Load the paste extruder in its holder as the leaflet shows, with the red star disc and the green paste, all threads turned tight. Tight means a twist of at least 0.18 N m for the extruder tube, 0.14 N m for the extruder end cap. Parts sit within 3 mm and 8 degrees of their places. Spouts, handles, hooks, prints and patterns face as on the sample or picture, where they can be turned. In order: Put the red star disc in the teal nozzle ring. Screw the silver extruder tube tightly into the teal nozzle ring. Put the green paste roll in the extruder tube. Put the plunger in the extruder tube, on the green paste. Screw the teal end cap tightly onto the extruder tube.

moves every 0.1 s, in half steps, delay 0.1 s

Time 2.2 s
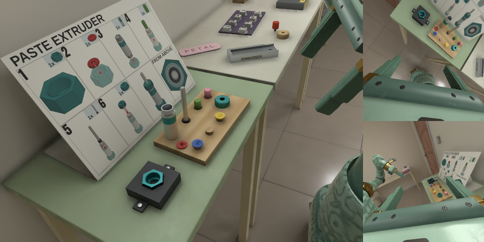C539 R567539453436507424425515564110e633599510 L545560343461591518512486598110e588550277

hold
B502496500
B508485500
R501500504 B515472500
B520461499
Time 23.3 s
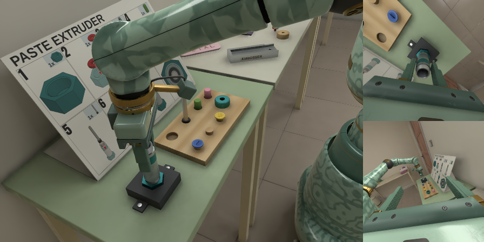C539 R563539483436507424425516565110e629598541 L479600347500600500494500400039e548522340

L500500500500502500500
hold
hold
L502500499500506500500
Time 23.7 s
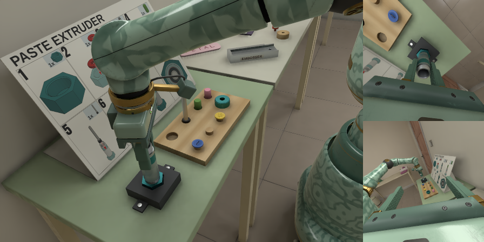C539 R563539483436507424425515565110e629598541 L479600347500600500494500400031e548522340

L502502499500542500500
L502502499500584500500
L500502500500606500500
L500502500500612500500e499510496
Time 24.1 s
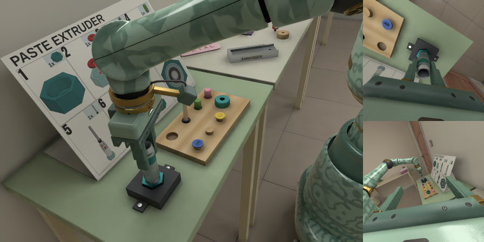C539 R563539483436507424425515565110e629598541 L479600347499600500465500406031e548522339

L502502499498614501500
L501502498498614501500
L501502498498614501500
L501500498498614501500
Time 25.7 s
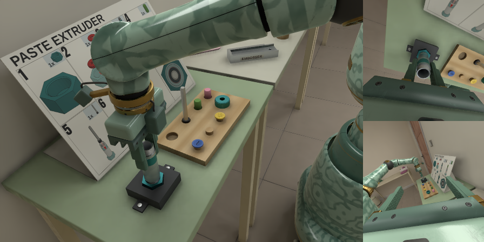C539 R563539483436507424425515565110e629599541 L479601348500600501548499588031e548525338

L499502498498614501500e498504499
L499502498499612502500
L501502498499612502500
L499502498499612502500
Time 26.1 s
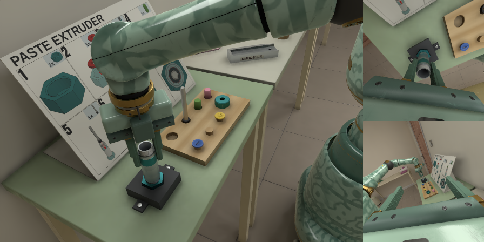C539 R563539483436507424425516565110e629599541 L479601348500600500597500524031e548525338

L499502498498614501500e498504499
L499502498498614501500
L499502498498612501500
L499502498499608502500
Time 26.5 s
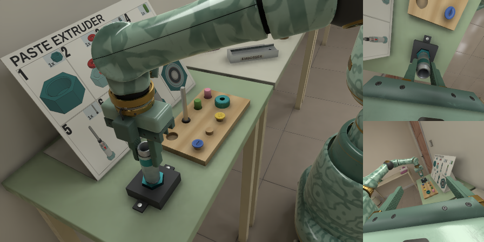C539 R563539483436507424425516565110e628599541 L479601348500600500584500445031e548525338

L499502498500572500500
L499502498500530500500
hold
hold
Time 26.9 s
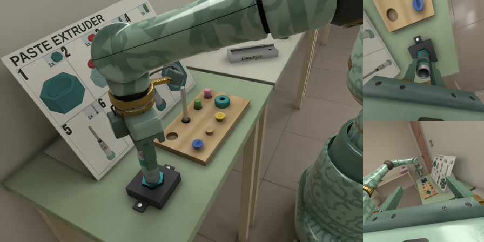C539 R563539483436507424425515565110e628599541 L479601347500600501545500410031e548525338

L499502498500498500510
L499502498498498501508
hold
L500502500500500500500
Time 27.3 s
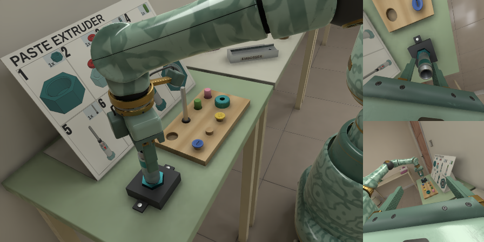C539 R563539483436507424425515565110e628599541 L479601347500600500545500411039e548525338

L501502502500494500500
Re502500499 L501502502500458500500e503506495
L500502500502416499500
L502500499502392499500
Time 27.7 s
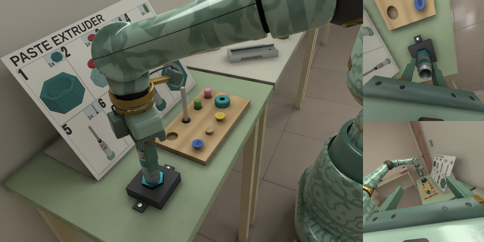C539 R563539483436507424425515565110e628599541 L479601347500600499554499416039e548526338

L500496500500386500500
L501496502500388500500
L501498502502388501500
L502500499501388502500e500502494
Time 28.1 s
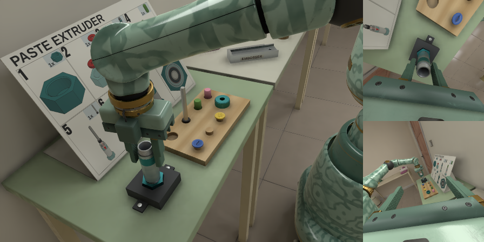C539 R563539483436507424425515565110e629599541 L479601347500600500598500481039e548525338

L501500498500386500500
L500500500502388499500
L501498502502388499500
Re502500499 L502498499500386500500e500500500
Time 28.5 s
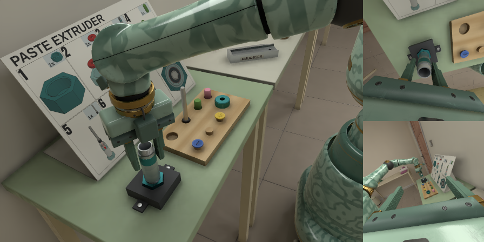C539 R563539483436507424425515565110e628599541 L479601347500600500581500559039e548525338

L500498500500386500500
L500500500502388499500
L500500500502388499500
L502498499502388499500e498500499
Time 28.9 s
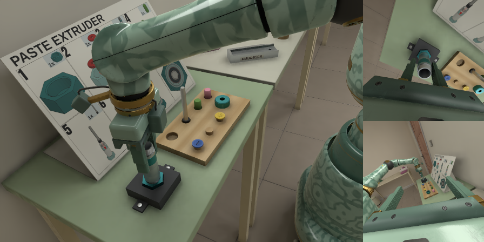C539 R563539483436507424425515565110e629599541 L479601347500600500512500599039e548525338

L502498499499388498500
L502500499499388498500
L500500500500386500500
L500498500500386500500e501500498
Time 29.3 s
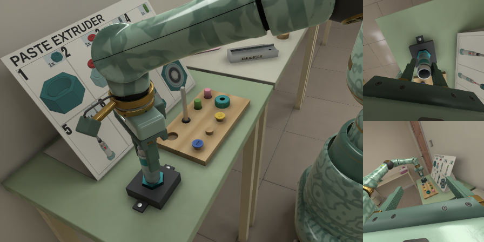C539 R563539483436507424425515565110e629599541 L479601347500600500436500577039e548524339

L502498499502388499500
L502498499502388499500
L502500499500386500500
L501498502500386500500
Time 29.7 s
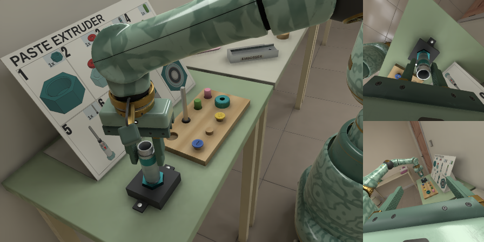C539 R563539483436507424425515565110e629598541 L479601347500600500400500505039e548524339

L500498500502388499500e501502498
L500498500502388499500
L502500499501388498500
L501498502500388500500
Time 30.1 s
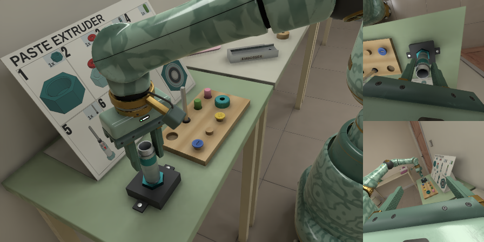C539 R563539483436507424425515565110e629599541 L479601347500600500429500430039e548524339

L502500501500392500500
L502500499502428499500
L500498500502470499500
hold
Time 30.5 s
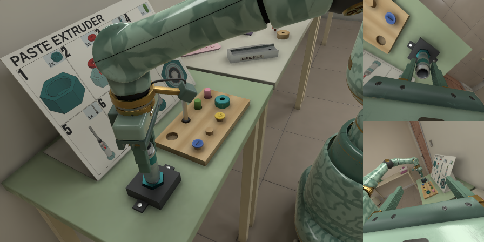C539 R563539483436507424425515565110e629599541 L479601347500600500492500400039e547522340

L502500499500502500487
L502500499500502500500
hold
hold
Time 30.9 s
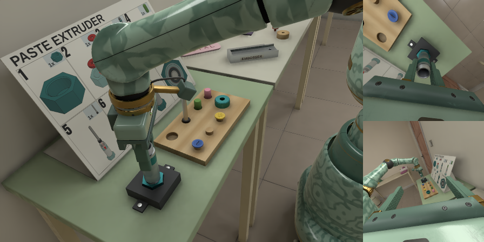C539 R563539483436507424425515565110e629599541 L479601347500600500494500400031e547522340

L502500499500504500500
L502500499500542500500
L501500498500584500500e503506495
L501500498498606501500
L501500498498612501500
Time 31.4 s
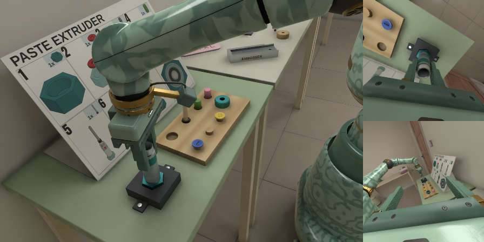C539 R563539483436507424425516565110e629599541 L479601348500600501464501407031e548523340

L499500498498614501500
L500500500498612501500e501508496
L500500500499612502500
L501500498499612502500
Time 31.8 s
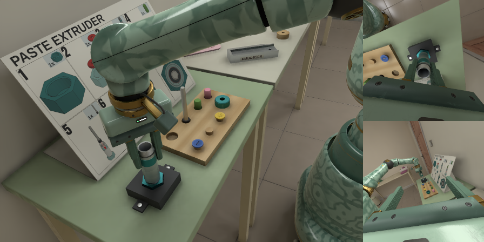C539 R563539483436507424425515565110e629599541 L479601348501600500408501462031e547524339

L501500498499614502500
L499500498498614501500
L500500500498614501500
L500500500498612501500
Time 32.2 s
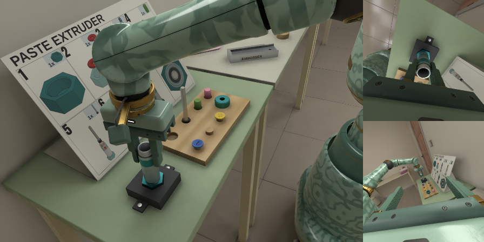C539 R563539483436507424425515565110e629599541 L479601347500600500409500542031e548524339

L502500499501612502500e502506491
L502500499500612500500
L502500499498612501500
L502500499498612501500
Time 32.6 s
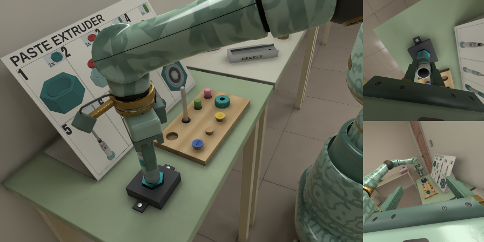C539 R563539483436507424425515565110e629598541 L479601347500600500469500595031e548525338

L501500498500612500500
L501500498500614500500e499506496
L501500498498612501500
L501500498498612501500
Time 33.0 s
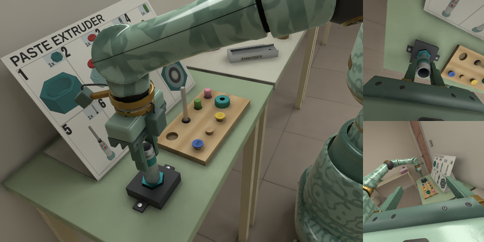C539 R563539483436507424425516565110e629599541 L479601348500600501549499587031e548525338

L501500498498614501500
L501500498498614501500
L499500498499612502500e499504496
L499500498499612502500
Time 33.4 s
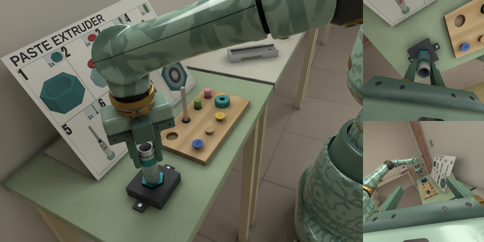C539 R563539483436507424425515565110e629599541 L479601347500600501597500524031e548525338

L499500498499612502500
L500500500498614501500
L500500500496614501500
Re502500499 L502500499499608502500e501506496
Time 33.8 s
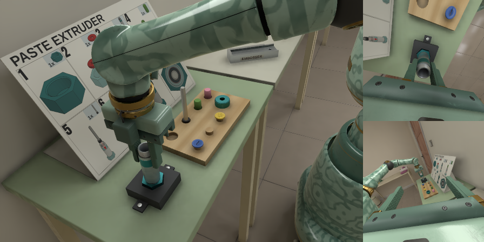C539 R563539483436507424425515565110e628599541 L479601347500600501584500445031e548526338

L501500498501572502500
L501500498500528500500
hold
hold
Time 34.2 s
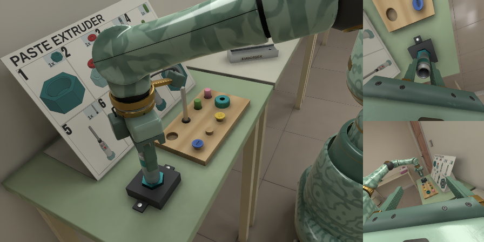C539 R563539483436507424425515565110e628599541 L479601347500600501545501411031e548526337

L501500498498500501510
L501500498500500500508
hold
hold
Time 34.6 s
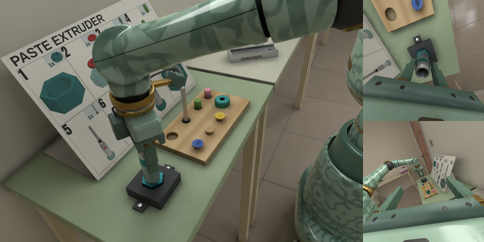C539 R563539483436507424425515565110e628599541 L479602347500600500545500410041e548526337

L501498502498496501500
L501498502500460500500
L500498500500418500500
L500498500500394500500
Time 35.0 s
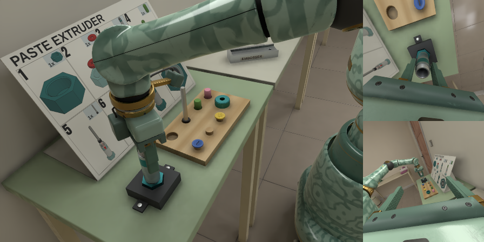C539 R563539483436507424425515565110e628599541 L479602347500600500554500416039e548526337

Re502500499 L501498502500390500500e501502498
L502500501502390499500
L501500498502390499500
L499498498502388499500
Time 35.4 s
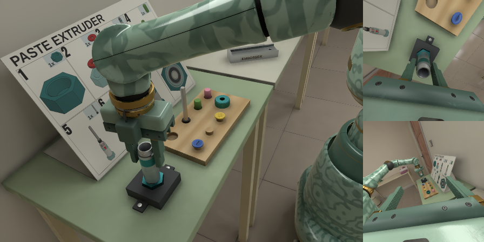C539 R563539483436507424425515565110e629599541 L479602348500600500598500479039e548526337

L500498500500390500500
L502498501500390500500
L502500501500390500500e499500498
L502500499502390499500
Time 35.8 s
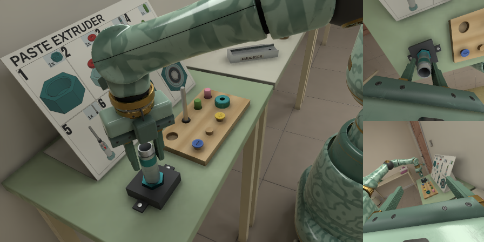C539 R563539483436507424425515565110e629599541 L479601347500600500583500556039e548525338

L500500500502390499500
L500498500500388500500
L500498500500390500500e498500501
L502498499500390500500
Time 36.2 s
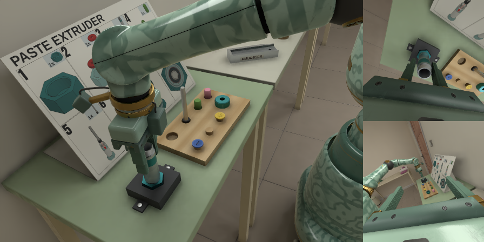C539 R563539483436507424425515565110e628599541 L479602347500600500517500599039e548525338

L501500498502390499500
L500498500502390499500
L500498500500388500500e498500501
L501498502500390500500
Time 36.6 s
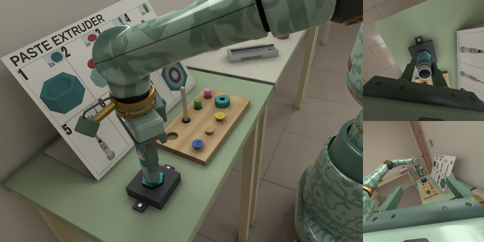C539 R563539483436507424425515565110e628599542 L479602347500600500441500581039e548524338

L502500499502390499500
L502500499502390499500
L500498500502390499500e498500501
L502498499501390498500
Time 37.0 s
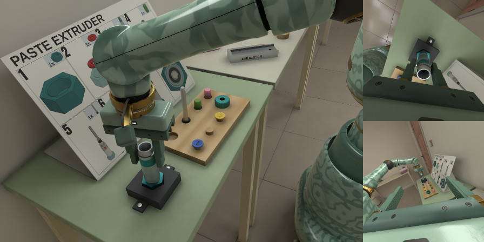C539 R563539483436507424425515565110e629599541 L479602347499600500401499513039e548524339

L502500499501390498500
L500500500500390500500
L501498502500394500500e501500498
L502498499500430500500
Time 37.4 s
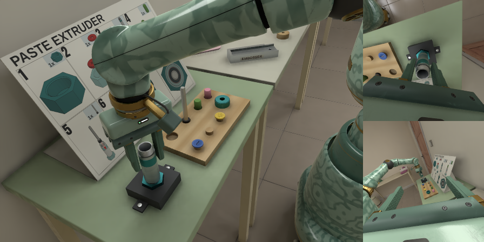C539 R563539483436507424425515565110e629599541 L479602347500600500422500438039e547523339

L502500499502472499500
hold
L500498500500500500482
L502498499
